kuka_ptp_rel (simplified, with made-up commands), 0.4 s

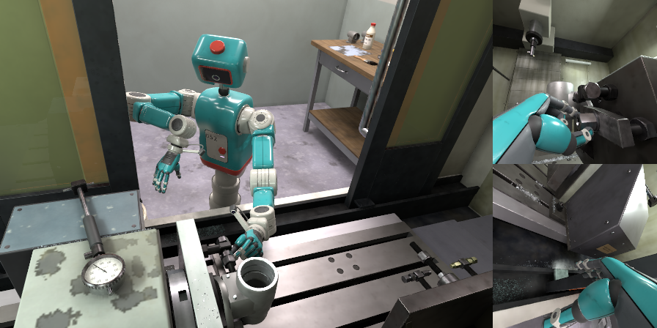R joints 111 16 -90 103 -112 88 -93, 374 23 979, 0 0 -100, 100 0 0, 63, tips 10 -8 81, 14 69 82, 3 70 83, -8 70 80, -19 69 68. L joints 65 26 5 46 86 -14 -27, 574 323 1051, 93 -31 -21, -37 -62 -69, 8, tips 12 -18 82, 10 -43 83, 5 -29 42, -6 -27 38, -14 -27 34. Torso joints 306. Camera 952 508 1568, -75 -33 -57, -45 89 7

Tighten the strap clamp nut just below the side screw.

L: PTP_REL {A1 4.13, A2 -13.73, A3 30.66, A4 -5.96, A5 21.68, A6 -13.34, A7 -74.03}
L: GRIP(0.0)
L: SET_thumb({thumb_x 0.0, thumb_y -4.6, thumb_z -2.4})
L: SET_index({index_x 0.9, index_y 5.3, index_z -3.8})
L: SET_middle({middle_x 0.0, middle_y 0.1, middle_z -1.0})
L: SET_ring({ring_x -0.9, ring_y -1.6, ring_z -1.4})
